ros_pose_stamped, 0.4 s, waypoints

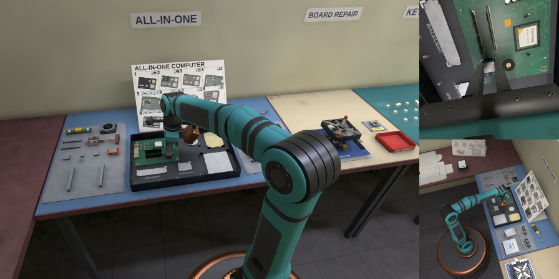R 508 298 39, -2 16 -99, 99 14 0, 21. Camera -293 213 786, 75 -8 -65, -7 -100 3
pose: {position: {x: 0.5084, y: 0.2977, z: 0.0389}, orientation: {x: -0.656, y: -0.751, z: -0.051, w: 0.061}}
gripper: {position: 0.0206}

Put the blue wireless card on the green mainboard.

pose: {position: {x: 0.5083, y: 0.2978, z: 0.0350}, orientation: {x: -0.656, y: -0.751, z: -0.051, w: 0.061}}
gripper: {position: 0.0000}
